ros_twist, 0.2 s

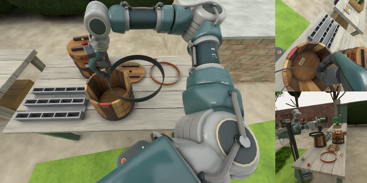R 452 -85 278, -20 -31 -93, 52 77 -37, 0, tips 15 42 124, 23 53 125, 7 55 124, -10 42 56, -22 42 51. Base. Head -31 58. Camera 113 -40 630, 45 -28 -85, -52 -85 0

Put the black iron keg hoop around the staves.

twist: {linear: {x: 0.088, y: 0.207, z: -0.006}, angular: {x: 0.00, y: 0.01, z: 0.37}}
gripper: {position: 0.000}
thumb: {thumb_x: 0.000, thumb_y: 0.000, thumb_z: 0.000}
index: {index_x: 0.000, index_y: 0.000, index_z: 0.000}
middle: {middle_x: 0.000, middle_y: 0.000, middle_z: 0.000}
ring: {ring_x: 0.000, ring_y: 0.000, ring_z: 0.000}
little: {little_x: 0.000, little_y: 0.000, little_z: 0.000}
cmd_vel: {linear: {x: 0.000, y: 0.000}, angular: {z: 0.00}}
head: {pan: 0.00, tilt: 0.00}
